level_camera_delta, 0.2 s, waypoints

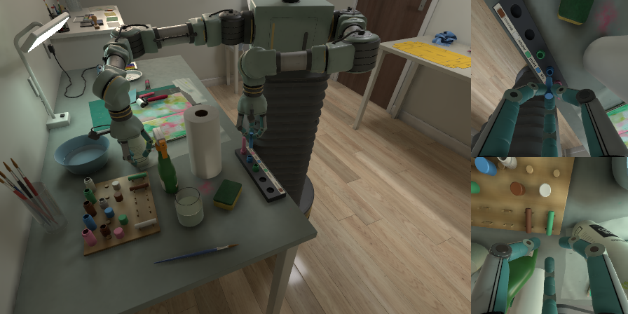R -320 543 652, 3 100 1, 2 -1 100, 35, tips 0 -25 146, 23 13 147, -22 13 146. L 53 507 724, 0 100 0, -91 0 -41, 8, tips 0 11 146, 11 -7 146, -11 -6 146. Base. Camera 648, 0 64 77, 100 0 0

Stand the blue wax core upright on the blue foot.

R498553498499511503499t500500500i500500500m501500500 L500500500500500501492t500489494i486509491m515510490 B500500501
